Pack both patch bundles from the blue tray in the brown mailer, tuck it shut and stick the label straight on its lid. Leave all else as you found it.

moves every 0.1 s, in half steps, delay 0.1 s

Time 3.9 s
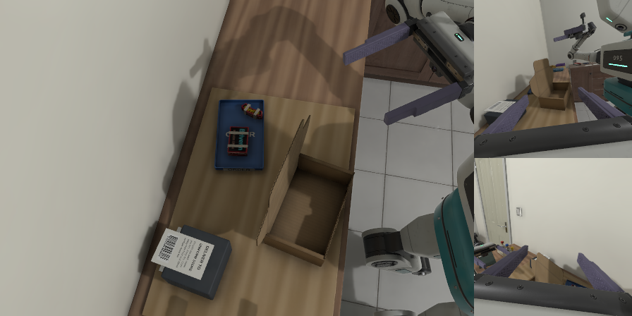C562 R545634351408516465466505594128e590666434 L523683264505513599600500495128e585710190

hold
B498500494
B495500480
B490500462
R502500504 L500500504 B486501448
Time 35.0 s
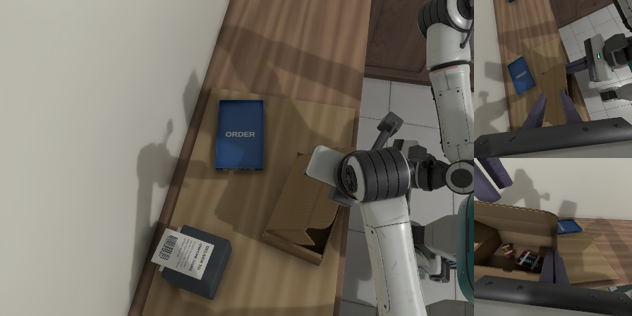C562 R543705350422552535542501591002e591638394 L534674328495591541591521464035e552646236

L504550496
L490548501
L482544505
L477540510500500502500
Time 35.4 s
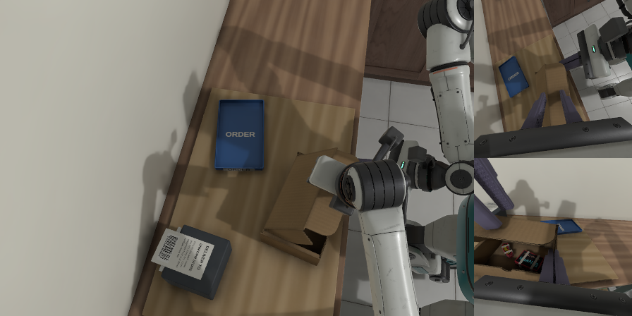C562 R543705350422551536542500591002e591638394 L536682328497592539590520460036e551651234

L475538512
L477536510
L482532507
L490522503
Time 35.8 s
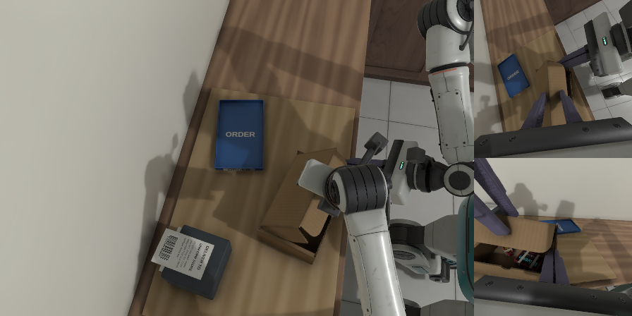C562 R543705351423551537543499590002e590638393 L531688329496592540589521460036e550654235

hold
hold
R502498494496496500512
hold
hold
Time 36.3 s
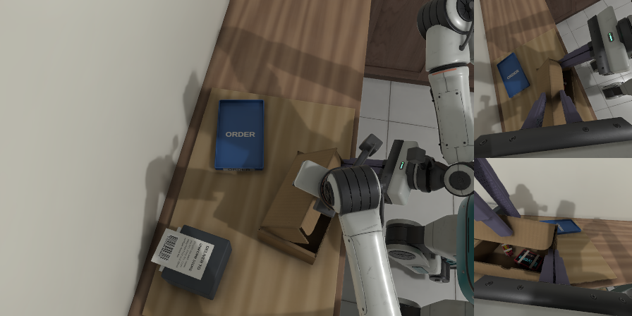C562 R543705351423551537543499590002e590638393 L531690330496592540589521460036e549655235

hold
R502500498496498498500
R514498495495498492500
R532496494493498482500
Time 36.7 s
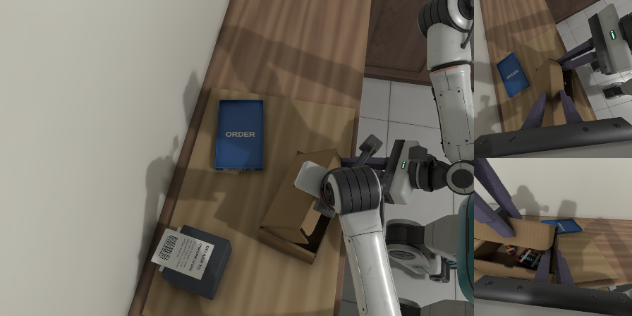C562 R544705350423553535542501591014e591638394 L531690330496592540589521460036e549655235

R544490503488498475500e531486542
R549484516488498469500
R542482527490500473500
R528484530493500481500
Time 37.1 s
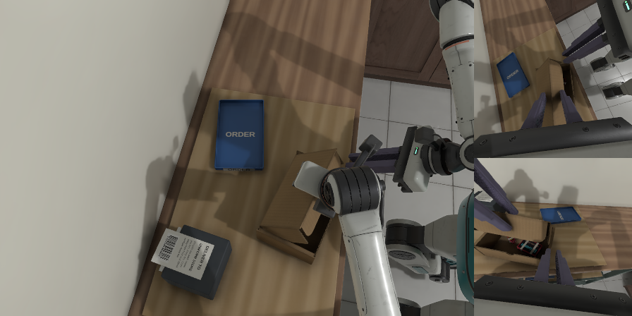C562 R553702351434569529540500592014e597636403 L530690330496592540589521460036e549655235

R513490519495500490500 L502512498500498506500
L508520495505498512500
L514526493507500518500
L515530491510500521500
